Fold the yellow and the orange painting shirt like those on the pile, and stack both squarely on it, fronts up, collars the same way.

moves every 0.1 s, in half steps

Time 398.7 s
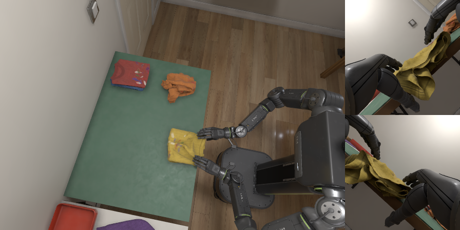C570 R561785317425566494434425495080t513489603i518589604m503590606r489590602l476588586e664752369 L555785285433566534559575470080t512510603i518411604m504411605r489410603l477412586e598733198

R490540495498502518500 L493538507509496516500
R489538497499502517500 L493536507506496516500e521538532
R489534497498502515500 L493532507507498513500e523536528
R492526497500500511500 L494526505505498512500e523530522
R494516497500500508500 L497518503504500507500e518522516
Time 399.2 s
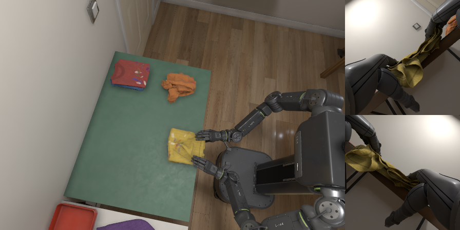C570 R558792316418557494443418496080t513489603i518589604m503590605r489590602l476588586e660755364 L553792286426557536551582475080t512510603i518411604m504411605r489410603l477412586e602741204

L499510501
R500504500
Rm501499500
Rm501498500
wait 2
Rm500498500
hold
Ri500498500 Li500502501
Rm500497500
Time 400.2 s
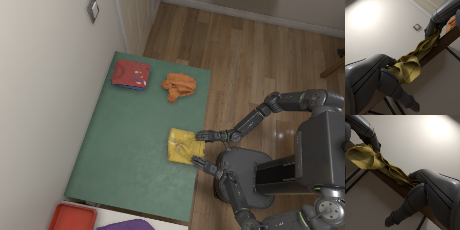C570 R558793316417556494444417496080t513489603i518590604m503590605r489590602l476588586e659755363 L553792287426556537550583475080t512510603i518410604m504410605r489410603l477412586e603742205

hold
Rm500497501
R501500499
R504500499i500496501 L503500500
R506502497500500503500i500495502 L504500499501500501500i501502501
R509502498i500493502 L508502500501500504500
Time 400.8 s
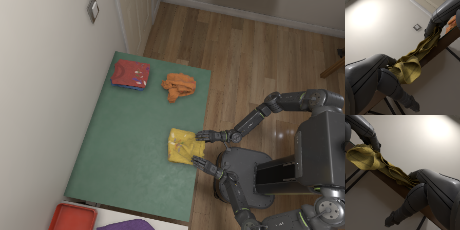C570 R559793316417555494445417496080t513489603i518589604m503590605r489590602l476588586e659755363 L553792287425555537550583476080t512510603i518410604m504410605r489410603l477412586e604742205

R513504496500500506500i500492502 L513502499503500506500e515514502
R516504496500500508500i499491502 L516502499504500507500i500502501e523518501
R519506497500500508500i499490502 L517502498505500509500e525518501
R520506495498500510500i500489503 L519504497504500510500e524518502
R520506495500500508500i500488503 L519504497504500510500e522516504
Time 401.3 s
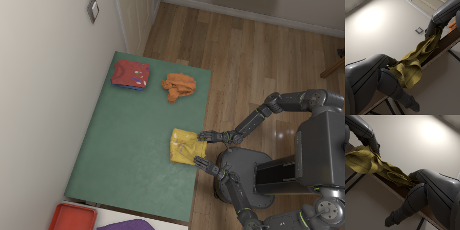C570 R561793315413550494450413497080t513489603i517587605m503589605r489590602l476588586e660755362 L556793286422550538545587478080t512510603i518411604m504410605r489410603l477412586e608745205

R520506495500500508500 L517504498504500507500e521516502
R517506498501500507500 L517504498504500507500e521514502
R514506498500500506500i500489502 L513502499503500506500e518514502
R511506498 L510502499e517510501
R507506499500500503500m501499500 Li499503501
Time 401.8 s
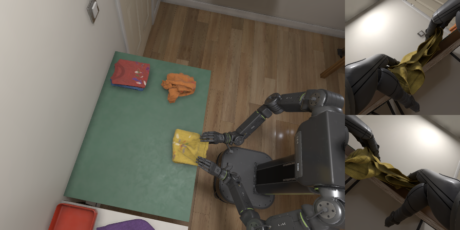C570 R564793314411545494455411497080t513489603i517586605m503589605r489590602l476588586e660755362 L558793286420546539541589480080t512510603i518411604m504410605r489410603l477412586e612748205

hold
R503504500
hold
hold
Rm500499500
Li500503501
Rm499499500 Lm499500500
hold
hold
hold
hold
Rm500500501
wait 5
Ri501489502 Li501503501
Rm500499499
hold
Li500503501
hold
hold
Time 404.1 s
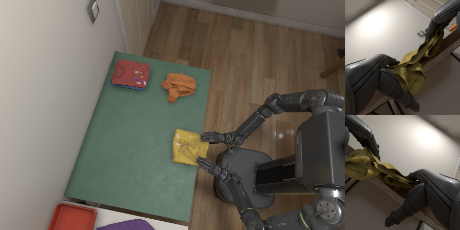C570 R564793315411544494456410497080t513489603i518586605m503590605r489590602l476588586e660755361 L558793286420546539541589480080t512510603i518411604m503410605r489410603l477412586e612748205

hold
Ri500489502
hold
hold
Ri499489503m500499501
hold
hold
Ri500489502 Li499504501
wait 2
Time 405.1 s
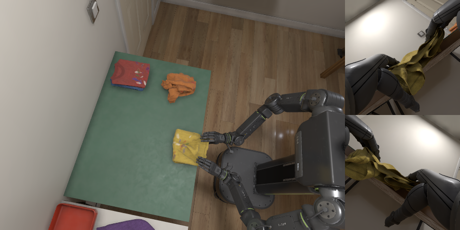C570 R564793314411544494456410497080t513489603i518586605m503590606r489590602l476588586e660755361 L558793286420546539541589480080t512510603i517411604m503410605r489410603l477412586e612748205

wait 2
Li500504501
Li500505501
Li500506501
Li500507502m501500500
Li500508502
Rm499500499 Li500509503
Li500510503
Li500511503
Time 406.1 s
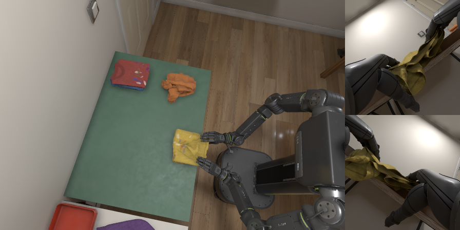C570 R564793314411544494456410497080t513489603i518586605m503590605r489590602l476588586e660755361 L559793286420545539541589480080t512510603i518414605m504410605r489410603l477412586e612748205

L501502499500500500500i500511502
hold
Rm500499501
Rm501499501 L500502500
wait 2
Li499510502
Rt499507501i500490503m500497500r500497500l500498501 Lt500498501i499510503m500502500r500503500l500501501
R501498499t499510501i500496501m500492500r500491500l500494503 L501498499500500500500t500493501i500504501m500508500r500508500l500505503
R501492499500500500500i500498501m500488500r500487500l500490505 L501492499501500501500t500488501i500502500m500512500r500512500l500509505e509504495
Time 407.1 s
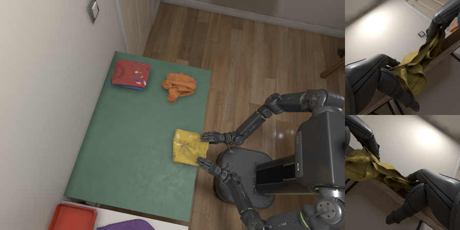C570 R564793314411544494456410497079t513495604i518586605m504588605r489587602l477584588e660755361 L559793286420545539540589480080t512509604i518414605m504413605r489413603l476413586e612748205

R499488499t500507500i500501499m500488500r500488500l500495502 L499488499t500488501i500499500m500512500r500511500l500509504e512504492
R497486500501500501500m500494500r500498500 L496486498500500503500i500497499m500505500r500504500l500504502e512504492
R494484500500500503500t500508500i500498500m500499500r500500501l500502499 L493486498m500505500r500504500l500502501
R493482501501500504500t500503500i500502499m500498500r500498500l500499500 L493484498501500504500t500482501i500499500m500501500r500501500l500499500
R490480501i500497499m500495500r500496500 L490482501t501456495i500504501m500502500
